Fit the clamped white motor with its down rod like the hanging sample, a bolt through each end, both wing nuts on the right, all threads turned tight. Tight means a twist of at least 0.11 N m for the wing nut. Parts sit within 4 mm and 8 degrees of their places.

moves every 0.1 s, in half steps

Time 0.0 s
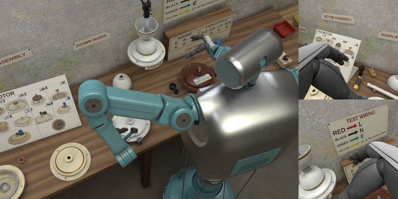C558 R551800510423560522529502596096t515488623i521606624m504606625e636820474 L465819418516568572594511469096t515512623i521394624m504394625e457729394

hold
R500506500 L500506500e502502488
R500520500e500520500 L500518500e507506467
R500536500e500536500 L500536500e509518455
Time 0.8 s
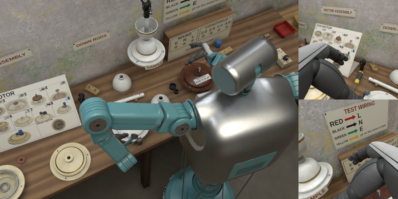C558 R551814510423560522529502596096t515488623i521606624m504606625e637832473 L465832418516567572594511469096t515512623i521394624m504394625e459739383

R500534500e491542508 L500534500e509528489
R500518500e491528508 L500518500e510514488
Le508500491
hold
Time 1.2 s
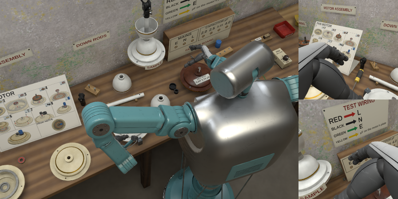C558 R551817510423560522529501596096t515488623i521606624m504606625e635838475 L465836418516567572594511469096t515512623i521394624m504394625e461742381

hold
hold
hold
B500502501
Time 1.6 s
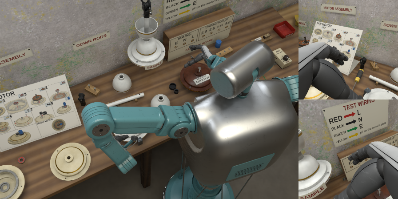C558 R551818510423560522529502596096t515488623i521606624m504606625e635838475 L465836418516567572594511469096t515512623i521394624m504394625e461742381

B497510506
B493524514
B488538522
B485548529
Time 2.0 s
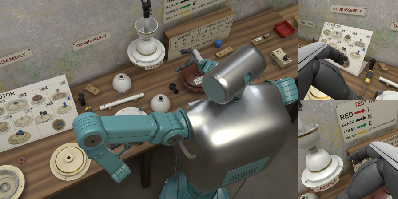C558 R537818501422560518524502597096t515488623i521606624m504606625e625838471 L454836405512568573596511473096t515512623i521394624m504394625e454742371

B483553532
B484554532
B485549529
B488540525
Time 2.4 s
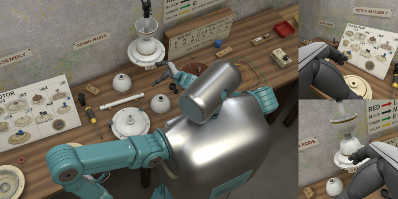C558 R508818482421560511515501599096t515488623i521606624m504606625e599838460 L436836378506567574598511482096t515512623i521394624m504394625e439742344

B491528517
B496514508
hold
hold
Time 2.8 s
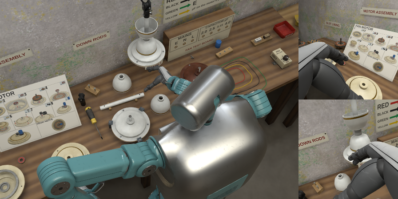C558 R502818477421560509513501599096t515488623i521606624m504606625e591838456 L432836371504567574598511484096t515512623i521394624m504394625e434742334

hold
hold
hold
hold
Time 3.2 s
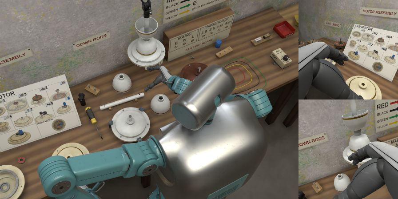C558 R502818477421560509513501599096t515488623i521606624m504606625e591838456 L432836372504567574598511485096t515512623i521394624m504394625e434742335

L501500502
hold
hold
E496499
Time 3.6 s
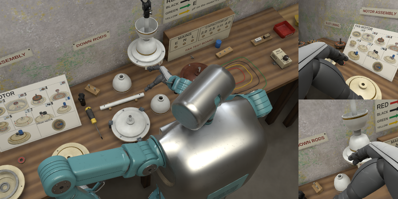C558 R502818477421560509513502599096t515488623i521606624m504606625e591838456 L432836372504567574598511485096t515512623i521394624m504394625e434742335

E476495
E448488
E425483
E421482
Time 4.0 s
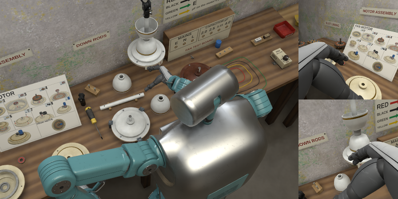C558 R502818477421560509513502599096t515488623i521606624m504606625e591838456 L432836372504567574598511485096t515512623i521394624m504394625e434742335

E441487
hold
hold
hold
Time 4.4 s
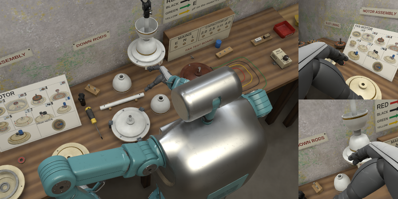C558 R502818477421560509513502599096t515488623i521606624m504606625e591838456 L432836372504567574598511485096t515512623i521394624m504394625e434742335

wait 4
Rm500497500
Ri498500500m500480498
Ri496500500m500453483
Ri495500500m502444459
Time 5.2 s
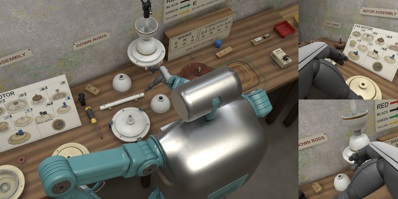C558 R502818477421560509513502599085t515488623i518605624m504571616e591838456 L432836372504567574598511485096t515512623i521394624m504394625e434742335

Rm502460454
Ri498500500m502484467
hold
hold
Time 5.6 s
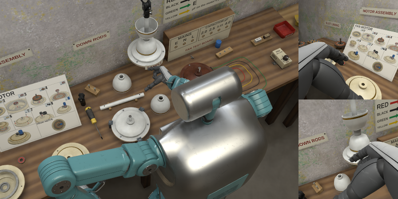C558 R502818477421560509513502599071t515488623i516605624m506543575e591838456 L432836372504567574598511485096t515512623i521394624m504394625e434742335

R508504511499502497500t500501500i499499500 L502506514502506501500t500499500i500501500m500501500
R518510525498504495500t500506501i499493501m500500499 L504516531506516501500t500494501i500506501m500507500
R533518544497508492500t500512501i500489501 L505528556511528501500t500489501i500511501m500512500
R547522561498510487500t500514500i500486498 L507536578513536505500t500485501i500514501m500512500
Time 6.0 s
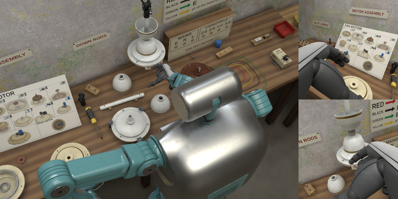C558 R507820484424564511516502599058t515497624i515596625m506543574e594838457 L433840380514563576595513471085t515504624i521404626m504403625e433746333

R554526573495512484500t500513496i500487492e541488526 L508538592516540508500t500487500i500512500m500512500
R558528580493514483500t500512489i500487485e540484527 L508536601514542512500t500488500i500511500m500512500
R559528582492514480500t500512483i501489485e536482526 L510534607512542515500t500488500i500511500m500512500
R558526584490514479500t500509487i501490491e531480527 L510530607512542520500t500487500i500512500m500512500
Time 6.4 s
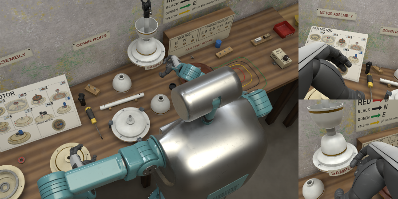C558 R520827501434574514526504596032t516513611i516578609m506543574e603835462 L436847402532558575580526446055t515488624i521418626m504417625e430761330

R557526586490512479500t501510492i502490497 L512526608511538522500t500497500i500501500m500501500
R555526585488512480500t501511497i501493499 L512524608508536524500t501488498i500507499m500504499
R554524587486512479500t501508499i501494500 L514522608506532528500t500499500i500504500m500504500
R553522588487512477500t500502500i500496500 L514522608505530530500t500498500
